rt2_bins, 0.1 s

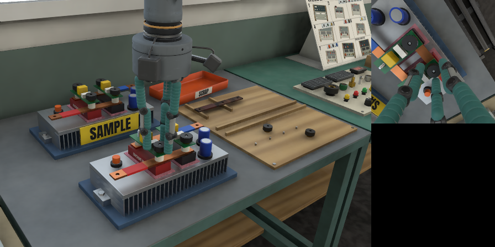R 442 -385 125, 0 1 -100, -9 100 1, 32. Camera 829 139 494, -58 -68 -45, -78 63 6

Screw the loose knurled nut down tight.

0 128 128 128 128 128 128 227
